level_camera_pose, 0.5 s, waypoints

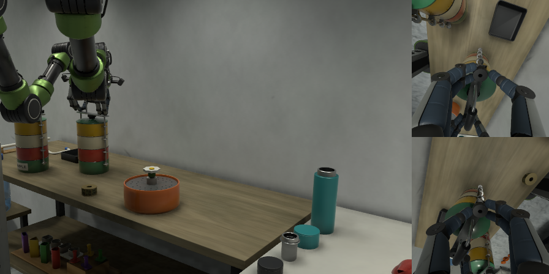R -398 256 1680, 1 100 0, -6 0 -100, 21, tips 0 -22 145, 12 16 147, -12 16 146. L -518 256 1768, 1 100 0, 46 0 89, 22, tips 0 23 145, 12 -15 147, -12 -17 147. Base. Camera 1322, 0 21 98, 100 -2 0
R400564670501600500494500400021t500500500i500500500m500500500 L370564692501600500546500589022t500500500i500500500m500500500 B500500500

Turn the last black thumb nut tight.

R401564670500600500423500436002t500508498i500494497m500494498 L371564692500600499596500526002t500492498i500506498m500505497
